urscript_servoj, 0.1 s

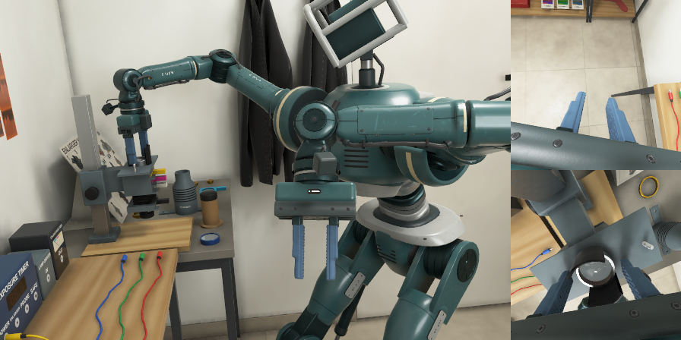R joints -26 123 23 84 -60 87 -128, 442 -462 252, 0 1 -100, -70 -72 0, 72. L joints 124 59 -114 108 -102 90 -90, 497 354 238, 36 35 -87, 70 -71 0, 32. Torso joints 262. Base. Camera 884 834 562, -51 -81 -27, -83 55 -7
servoj([-0.4522, 2.1447, 0.4060, 1.4736, -1.0455, 1.5190, -2.2360]) # right
rq_move(87) # right
servoj([2.1725, 1.0247, -1.9911, 1.8896, -1.7726, 1.5786, -1.5687]) # left
rq_move(181) # left
set_torso([0.262])
set_base([0.000, 0.000, 0.0000])

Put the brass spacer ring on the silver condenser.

servoj([-0.4104, 2.1672, 0.4139, 1.4369, -1.0347, 1.5716, -2.2502]) # right
set_base([0.000, 0.000, 0.0001])
